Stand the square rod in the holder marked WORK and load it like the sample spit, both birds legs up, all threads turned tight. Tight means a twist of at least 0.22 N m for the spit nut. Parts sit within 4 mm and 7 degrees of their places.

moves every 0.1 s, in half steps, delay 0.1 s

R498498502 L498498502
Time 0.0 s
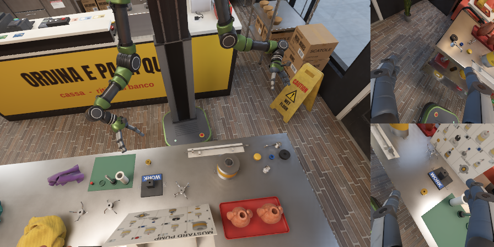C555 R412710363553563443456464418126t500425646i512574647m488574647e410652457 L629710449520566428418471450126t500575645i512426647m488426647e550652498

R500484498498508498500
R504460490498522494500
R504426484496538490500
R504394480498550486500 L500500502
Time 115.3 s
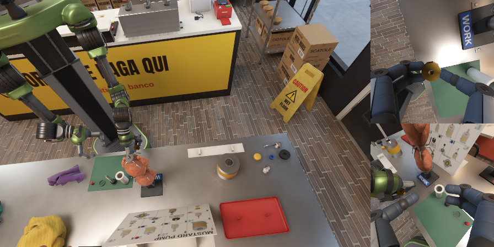C555 R380692341565561456444500417046t500468630i512531630m488531630e293720394 L413717356518598497478501402023t500520628i512478630m488482629e377711443

L495360444500484502500t500491496
L491358446502486500500i500510496m500505498
L487358448502486500500
L485358450502486500500
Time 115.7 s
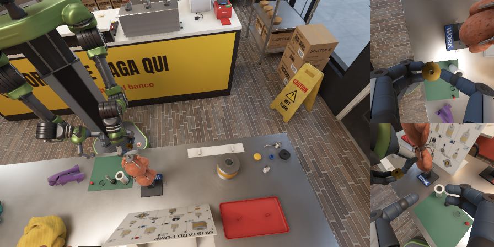C555 R380692341565561456444500417046t500468630i512531630m488531630e293720394 L412696348518598499485502401023t500520628i512478630m488482629e381698426

L485360450502484500500
L487360448502484500500t500492496
L495362442502484500500
L509370432502484502500
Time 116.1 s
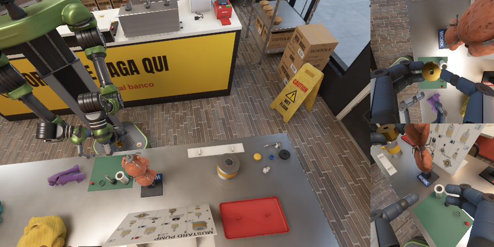C555 R380692341565561456444500417046t500468630i512531630m488531630e293720394 L410672338517598502495503400023t500520628i512478630m488482629e382680410

L527382424502482502500
L551406417500484500500
L571432415500486500500
L577464427498488500500
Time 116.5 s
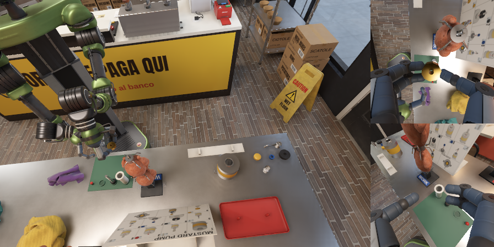C555 R380692341565561456444500417046t500468630i512531630m488531630e293720394 L418654322516599506506505400023t500520628i512478630m488482629e386656400

L571486447
L546500473496496500500
hold
hold
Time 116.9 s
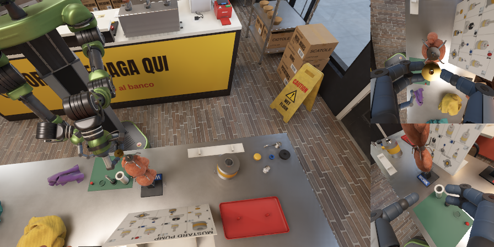C555 R380692341565561456444500417046t500468630i512531630m488531630e292720394 L426653316515599506509505400023t500520628i512478630m488482629e390645399

L502498502498500498500
L500498502
hold
L502500504
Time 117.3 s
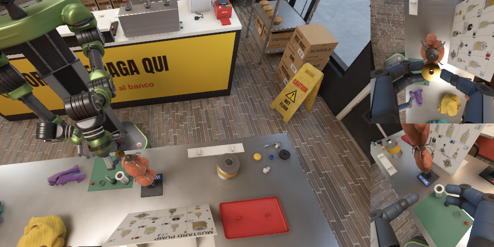C555 R380692341565561456444500417046t500468630i512531630m488531630e292720394 L426653316516599505509504400023t500520628i512478630m488482629e390645399

L518502506496500498500
L534504509492500498500
L532508509
L520512506
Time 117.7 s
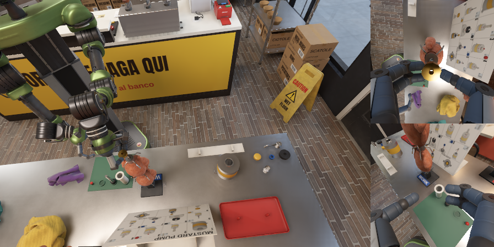C555 R380692341565561456444500417046t500468630i512531630m488531630e292720394 L430654317517599502509501400023t500520628i512478630m488482629e392647400

L506512504
L500510502
L498510502
L498510504
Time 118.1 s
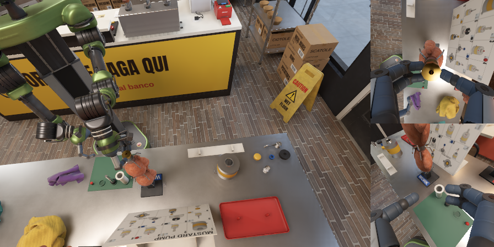C555 R380692341565561456444500417046t500468630i512531630m488531630e293720394 L431656317517599502509500400023t500520628i512478630m488482629e393649400

hold
hold
hold
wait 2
L498508502500500502500
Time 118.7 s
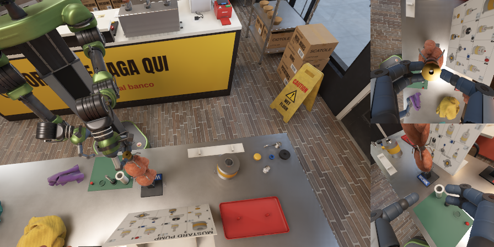C555 R380692341565561456444500417046t500468630i512531630m488531630e292720394 L431657317517599502509500400023t500520628i512478630m488482629e393650400

L500514502500500504500
L500518502
L500512504498502502500
L498506504498512500500
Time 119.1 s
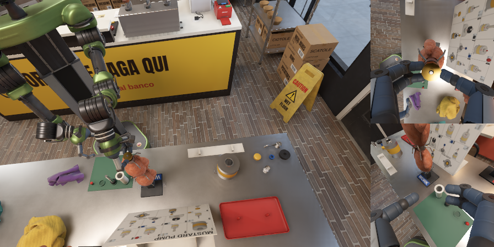C555 R380692341565561456444500417046t500468630i512531630m488531630e292720394 L431660317515599501508500400023t500520628i512478630m488482629e393651401

L498504504500526500500
L498504502500548500500
L498504504500566500500
L500504504500584500500
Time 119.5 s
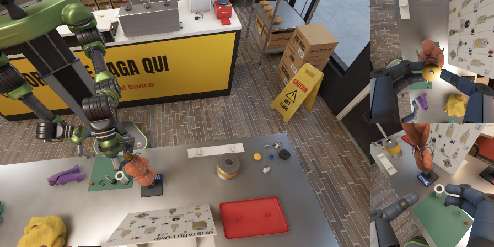C555 R380692341565561456444500417046t500468630i512531630m488531630e292720394 L431660317515599498485500401023t500520628i512478630m488482629e395651402

L500502506500594502500
L498502504500592502500
L498502504500580502500t500491495
L498502502500552502500
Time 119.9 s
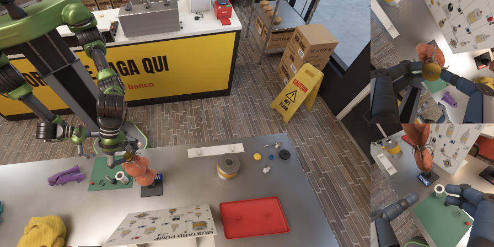C555 R380692341565561456444500417046t500468630i512531630m488531630e293720394 L431660317512599491438501422023t500520628i512478630m488482629e400646403

hold
Lt500490496m500506498
Li500511496
L498502504500502500500t500490495
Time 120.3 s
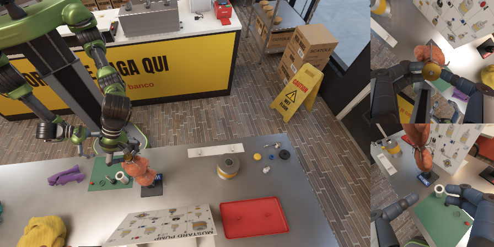C555 R380692341565561456444500417046t500468630i512531630m488531630e293720394 L431660317511599490429500429023t500520628i512478630m488482629e401644403

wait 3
Lt500491496i500509497m500505498
Lt500496498i500504498m500502499
Lt500501500i500500501m500499500
Lt500502500i500499500m500498500
Lt500503500i500498500m500497500
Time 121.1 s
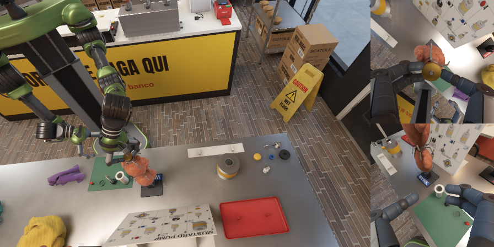C555 R380692341565561456444500417046t500468630i512531630m488531630e293720394 L431660317511599490429500430026t500522628i512477630m488480629e401644403

L498502502t500503500i500497500m500497500
Li500497500
hold
L498498504500498500500m500499500
L500496502496474496500i500501500
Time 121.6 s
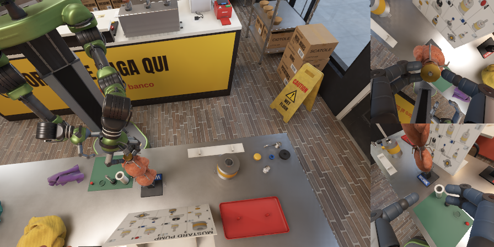C555 R380692341565561456444500417046t500468630i512531630m488531630e293720394 L431661317511599490429500430032t500525628i512474630m488478629e401645403

L502496502494440490500
L502496502494406490500t500501501m500498501
L500496502496386492500t500500501i500501500m500500501
L500496502498382496500t500496501i500505500m500504501
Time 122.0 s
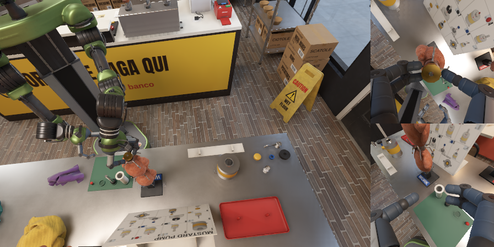C555 R380692341565561456444500417046t500468630i512531630m488531630e293720394 L431660317518598493460501408032t500525629i512475630m488476630e396652403

L500498502498386498500
L500498502498414498500t500496500i500505500
Lt500495498i500503499m500503499
L500498502500506498500t500488493i500508496m500508496
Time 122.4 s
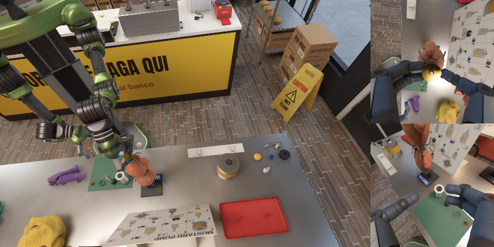C555 R380692341565561456444500417046t500468630i512531630m488531630e293720394 L431660317520598504520500402026t500522630i512478631m488480631e390652400

L500498504500556498500t500484489i500512494m500511494
L500498504500596500500t500487492i500511495m500509496
L498496504500618500500t500488494m500509497
L498496504500630502500t500489495
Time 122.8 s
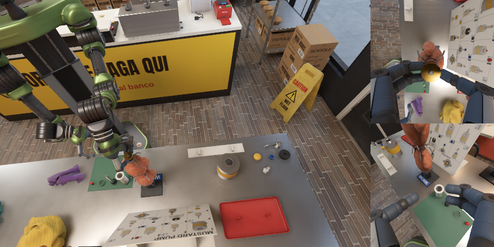C555 R380692341565561456444500417046t500468630i512531630m488531630e293720394 L431660317521598497478501403022t500519628i512478630m488481629e394653402

L498496504498634502500m500508497
L498496504498630502500t500490495i500510496
L498496504498622502500t500491496i500509497m500506498
L498496504498590504500t500496498i500504499m500503499
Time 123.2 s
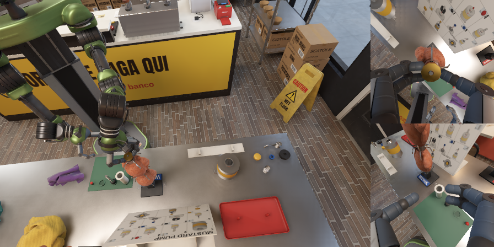C555 R380692341565561456444500417046t500468630i512531630m488531630e292720394 L431660317514598485421502438023t500520628i512478630m488481630e402644404

L496496504498550504500t500501500i500499500m500500501
L498496504500494502500t500502500i500498500m500498500
L498498504500446500500t500502500i500497500m500497500
L498500502500406500500t500503499i500496499m500496499
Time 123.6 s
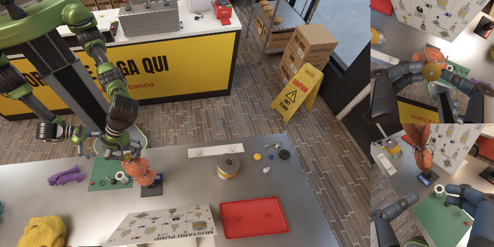C555 R380692341565561456444500417046t500468630i512531630m488531630e292720394 L431660317509598481409500458027t500522629i512477631m488480630e403641404

L498500502500382500500
L498498502500370500500i500499500m500498500
L498498502498366498500t500500502i500501501m500501501
L498498502498372498500t500497502i500504501m500504501
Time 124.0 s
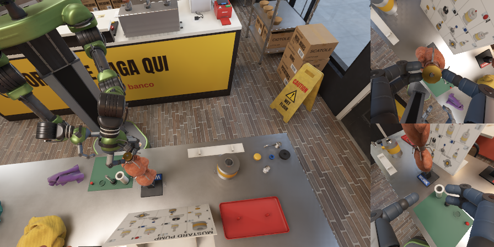C555 R380692341565561456444500417046t500468630i512531630m488531630e293720394 L432660317518598492457501410032t500525628i512474630m488476630e396652403

L498498502498382498500i500505500
L500496502498412498500t500496500i500505500
Lt500498498i500501499m500501499
L500498502500506498500t500491495i500506497m500507497
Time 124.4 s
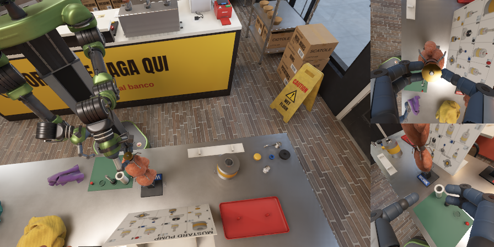C555 R380692341565561456444500417046t500468630i512531630m488531630e293720394 L432660317520598504519500402027t500522630i512478631m488479631e390652400

L498498502500556500500t500485490i500511494m500512494
L498498504500594500500t500485491i500512495m500512494
L498496504500618500500t500486492m500512495
L498496506500630500500t500487494
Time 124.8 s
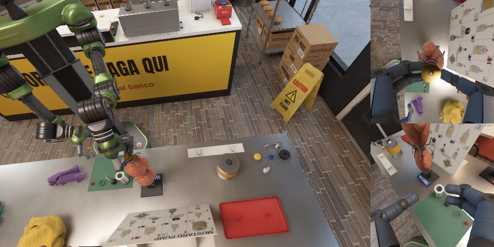C555 R380692341565561456444500417046t500468630i512531630m488531630e293720394 L431661317521598498487501401023t500520628i512479630m488480630e394653402

L498496504498634502500t500488494m500511496
L498496504498630502500i500510496m500510496
L498496504498620502500t500489495i500509497m500509497
L498496504498588502500t500495498i500504499m500504499
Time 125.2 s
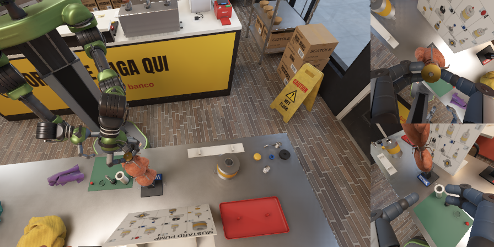C555 R380692341565561456444500417046t500468630i512531630m488531630e292720394 L431661317514598484421501439023t500520628i512479630m488481630e402644404

L496496504500550502500t500501500i500500499m500501500
L498496502500494502500t500502500i500499500m500499500
L498498502500444502500t500502499i500497499m500497499
L498498502500404500500t500502499i500497499m500496499
